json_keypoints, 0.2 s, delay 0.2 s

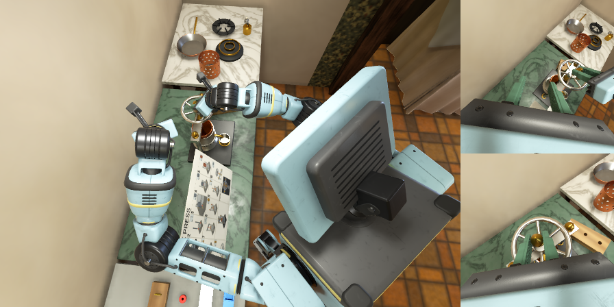R 693 102 1110, 65 29 -71, 40 -92 -1, 22. L 622 275 1210, 66 -14 -74, -22 -98 -1, 46. Base. Camera 217 279 1801, 30 -22 -93, -59 -81 0
{"right": {"points": [615.7, 67.6, 1194.8, 684.9, 121.4, 1110.1, 701.8, 82.7, 1109.9]}, "left": {"points": [542.8, 291.7, 1299.0, 614.5, 242.3, 1210.0, 628.9, 307.0, 1210.3]}, "base": [0.0, 0.0, 0.000]}

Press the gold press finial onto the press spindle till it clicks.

{"right": {"points": [616.2, 68.5, 1185.8, 689.9, 111.3, 1100.8, 697.9, 93.0, 1100.9]}, "left": {"points": [542.8, 291.6, 1299.0, 614.5, 242.2, 1210.0, 628.9, 306.9, 1210.4]}}
